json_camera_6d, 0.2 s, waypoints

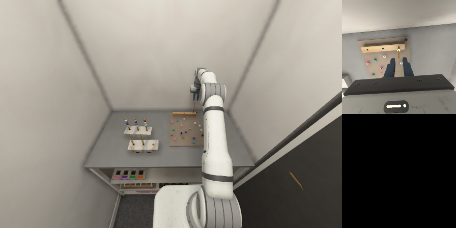R 207 -127 954, 0 72 70, 100 -1 1, 20. Base. Camera 1617, 0 -72 -69
{"arm": {"position": [0.207, -0.127, 0.954], "rotation": [-0.011, -0.696, 0.718, 1.000, -0.009, 0.007], "gripper": 0.020}, "base": [0.000, 0.000, 0.000]}

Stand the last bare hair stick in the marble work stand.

{"arm": {"position": [0.206, -0.092, 0.988], "rotation": [-0.011, -0.695, 0.719, 1.000, -0.009, 0.006], "gripper": 0.020}, "base": [0.000, 0.000, 0.000]}
